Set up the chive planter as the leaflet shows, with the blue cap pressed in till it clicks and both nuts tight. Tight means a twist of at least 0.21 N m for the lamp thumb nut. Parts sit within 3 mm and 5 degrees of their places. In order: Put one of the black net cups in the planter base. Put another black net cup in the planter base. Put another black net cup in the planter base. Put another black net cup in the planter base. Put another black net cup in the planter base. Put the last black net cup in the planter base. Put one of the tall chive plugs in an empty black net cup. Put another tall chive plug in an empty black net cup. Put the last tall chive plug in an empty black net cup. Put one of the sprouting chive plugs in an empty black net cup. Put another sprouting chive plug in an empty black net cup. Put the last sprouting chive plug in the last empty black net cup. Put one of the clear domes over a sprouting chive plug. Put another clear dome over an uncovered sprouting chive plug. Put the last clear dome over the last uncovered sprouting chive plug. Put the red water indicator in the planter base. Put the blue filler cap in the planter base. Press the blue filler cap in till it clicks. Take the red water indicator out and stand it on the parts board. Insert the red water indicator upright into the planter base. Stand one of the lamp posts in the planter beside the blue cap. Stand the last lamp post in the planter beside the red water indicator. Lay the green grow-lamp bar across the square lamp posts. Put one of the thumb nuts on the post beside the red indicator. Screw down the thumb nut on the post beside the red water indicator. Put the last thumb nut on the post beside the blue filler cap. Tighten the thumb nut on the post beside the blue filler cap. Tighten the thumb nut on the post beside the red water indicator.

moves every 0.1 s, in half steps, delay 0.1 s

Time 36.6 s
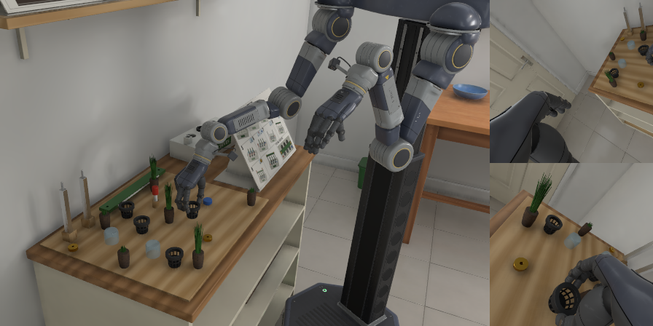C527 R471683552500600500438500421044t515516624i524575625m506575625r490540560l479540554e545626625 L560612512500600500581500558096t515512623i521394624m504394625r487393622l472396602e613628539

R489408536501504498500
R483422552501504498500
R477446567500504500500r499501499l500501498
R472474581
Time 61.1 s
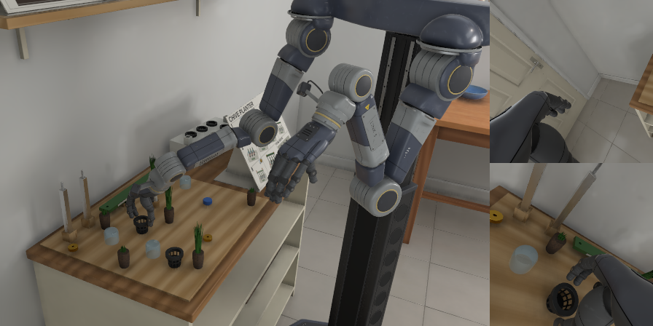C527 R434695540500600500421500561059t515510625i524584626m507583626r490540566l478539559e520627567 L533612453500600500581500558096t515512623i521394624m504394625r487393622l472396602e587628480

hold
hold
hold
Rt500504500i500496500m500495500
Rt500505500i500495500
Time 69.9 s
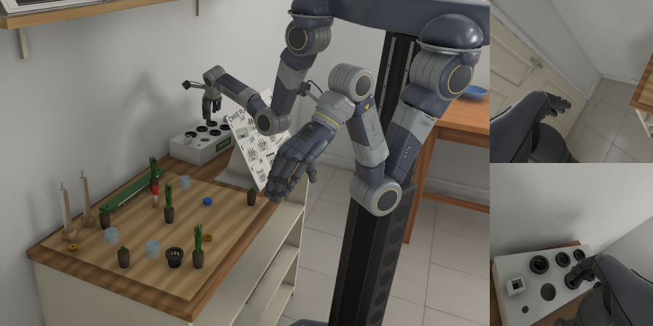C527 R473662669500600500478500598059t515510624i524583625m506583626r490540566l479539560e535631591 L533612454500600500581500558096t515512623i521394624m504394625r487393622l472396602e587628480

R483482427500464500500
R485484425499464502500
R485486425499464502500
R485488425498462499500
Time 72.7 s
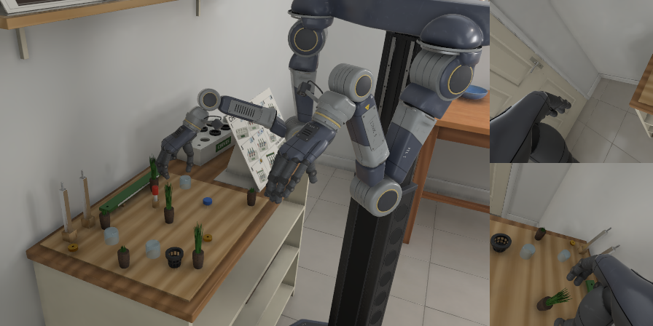C527 R460660549500600500420500440059t515510624i524583625m506583626r490540566l479539560e551634578 L533612453500600500581500558096t515512623i521394624m504394625r487393622l472396602e587628480

R509514425500464500500
R508516427499464502500
R508518427499464502500e462498512
R509520425500464500500
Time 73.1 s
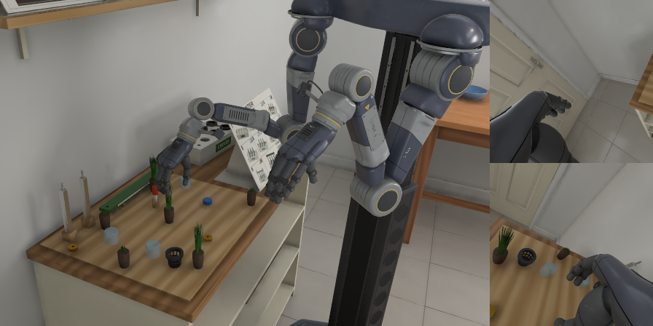C527 R461664532499600501441500420059t515510624i524583625m506583626r490540566l479539560e544634580 L533612453500600500581500558096t515512623i521394624m504394625r487393622l472396602e586628480

R508522427500464500500
R509524428498462499500
R510528431497462500500
R510532431499464502500
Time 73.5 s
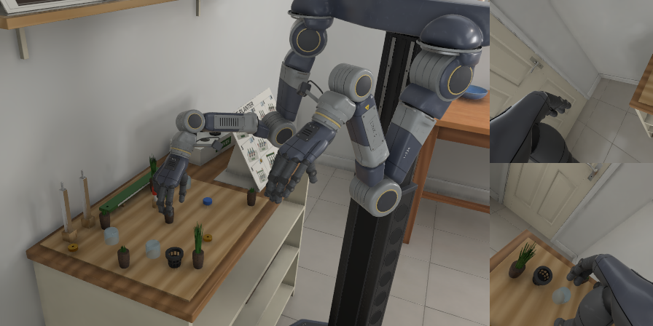C527 R463670516500600500466500406059t515510624i524583625m506583626r490540566l479539560e534632581 L533612453500600500581500558096t515512623i521394624m504394625r487393622l472396602e586628480

R509538435500464500500
R508540444498466499500
R506526467497480500500
hold
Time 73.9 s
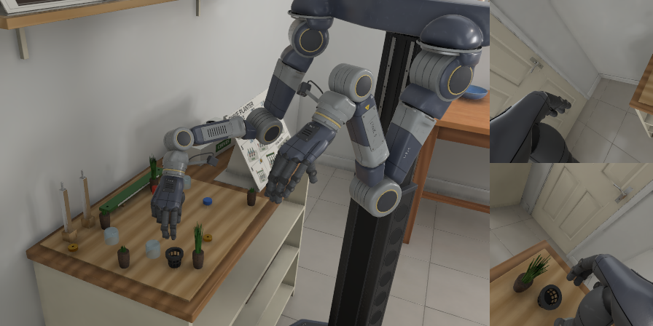C527 R464678504500600501489501401059t515510624i524583625m506583626r490540566l479539560e524629578 L533612453500600500581500558096t515512623i521394624m504394625r487393622l472396602e586628480

hold
hold
R502498501
hold
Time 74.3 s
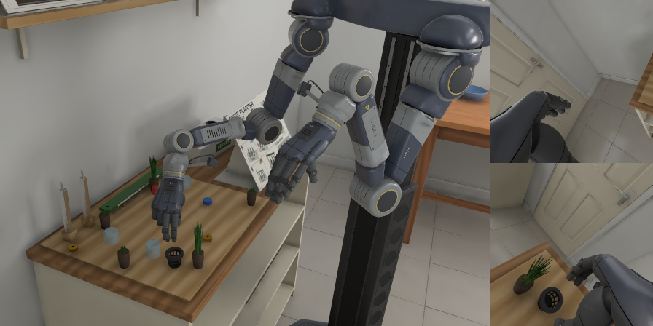C527 R464678504500600500489500401059t515510624i524583625m506583626r490540566l479539560e525629578 L533611453500600500581500558096t515512623i521394624m504394625r487393622l472396602e586628480

R502512494500494500500
R503536485500480500500
R503538485502478501500
R503518492
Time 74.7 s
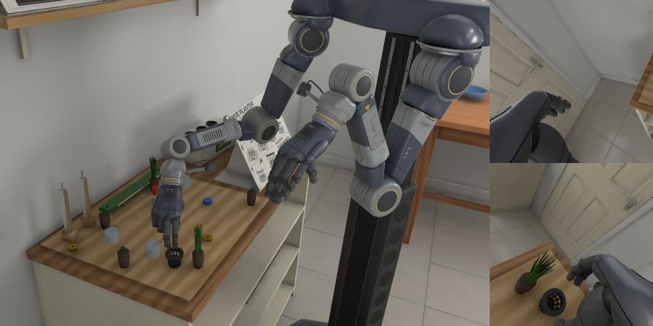C527 R464684502500600500499500400059t515510624i524583625m506583626r490540566l479539560e521628576 L533612453500600500581500558096t515512623i521394624m504394625r487393622l472396602e586628480

hold
R503498502
hold
R502510501
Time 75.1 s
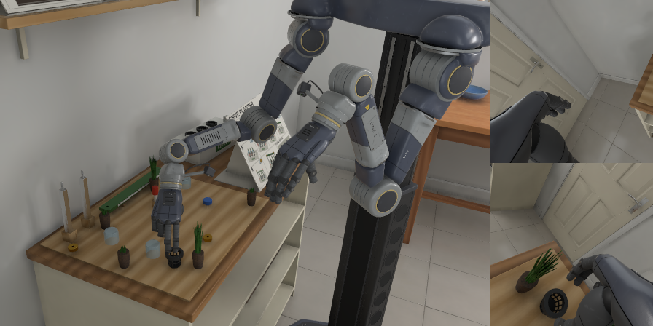C527 R464684501499600500500500400059t515510624i524583625m506583626r490540566l479539560e521628576 L533611453500600500581500558096t515512623i521394624m504394625r487393622l472396602e586628480

R500532500
R498544499
R500544500
R503530500
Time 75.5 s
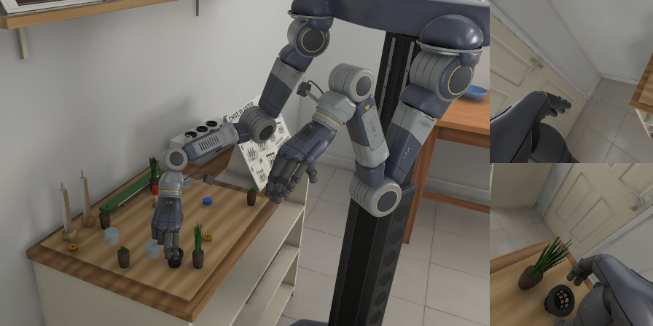C527 R464693501500600501500501400059t515510624i524583625m506583626r490540566l479539560e520627575 L533612453500600500581500558096t515512623i521394624m504394625r487393622l472396602e586628480

R503512502
hold
hold
R503498500
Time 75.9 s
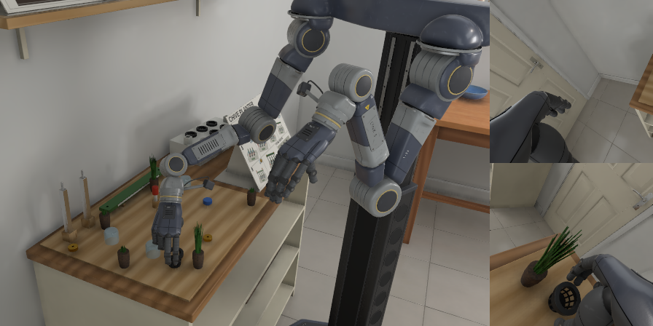C527 R464695501499600500500500400059t515510624i524583625m506583626r490540566l479539560e520627575 L533612453500600500581500558096t515512623i521394624m504394625r487393622l472396602e586628480

Rt500506500i500495500m500495500
hold
Ri500495500m500495500
Rt500504500i500495500m500495500
R502498501t500504500i500495500m500495500
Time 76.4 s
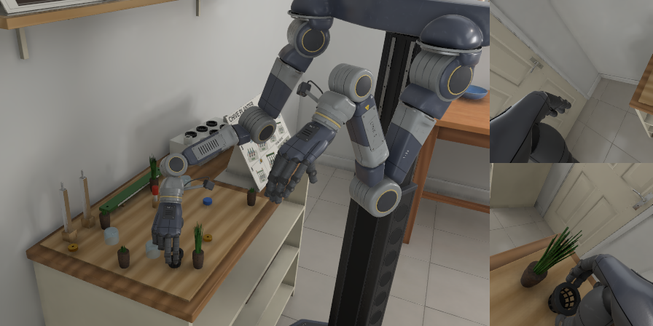C527 R464695501499600500500500400048t515515624i524578625m506578626r490540566l479539560e520627575 L533612453500600500581500558096t515512623i521394624m504394625r487393622l472396602e586628480

Ri500495500m500495500
Rt501500500i500499500m500499500
Rt501505499i500498499m500498499r500500499l500500499
Rt501510499i500496499m500497499r500500497l501500497
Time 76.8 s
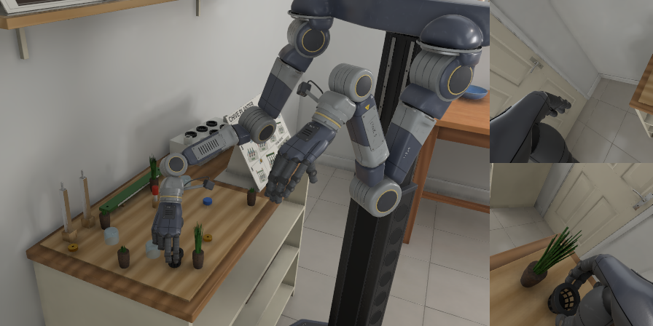C527 R464695501499600500500500400045t515515624i524576626m506575626r490540566l479539560e520627574 L533612453500600500581500558096t515512623i521394624m504394625r487393622l472396602e586628480

hold
R502492501i499495500m500496499r500500497l501501497
R503478500r500500497l501500497
R503454502498502499500
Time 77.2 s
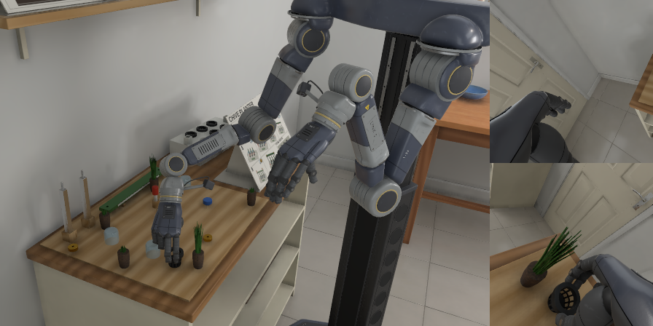C527 R464694501499600500500500400044t515517624i524576626m506575625r490540562l479539556e520627575 L533612453500600500581500558096t515512623i521394624m504394625r487393622l472396602e586628480

R503426510498508499500r500500497l500500498
R502406521500514500500
R504402532500518500500r500501497l500500498
R505404545500518500500e519506521
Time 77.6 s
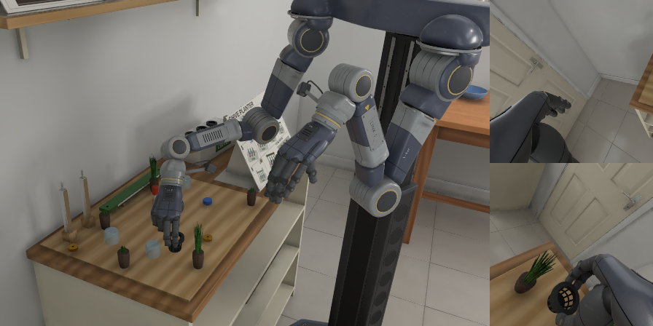C527 R464677504499600499492499400043t515517624i524576626m506574625r490540559l479539554e525629578 L533612453500600500581500558096t515512623i521394624m504394625r487393622l472396602e586628480

R505408555501516498500l500501498
R505416565501516498500r499501498
R505422572501518498500
R506428578501518498500
